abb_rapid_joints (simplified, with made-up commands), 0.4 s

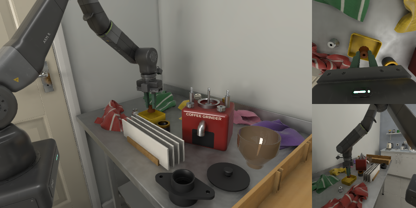R joints -32 53 76 0 52 -8, 569 247 74, 0 0 -100, 64 -77 0, 23. Torso joints 460. Base. Camera 306 -564 396, 31 88 -35, 93 -36 -7
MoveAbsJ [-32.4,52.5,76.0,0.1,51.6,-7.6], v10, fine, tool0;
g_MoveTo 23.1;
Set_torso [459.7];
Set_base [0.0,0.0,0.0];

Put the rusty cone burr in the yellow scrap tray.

MoveAbsJ [-32.4,56.0,76.2,0.1,47.8,-7.7], v100, fine, tool0;
g_MoveTo 13.1;
Set_base [0.1,0.0,0.0];
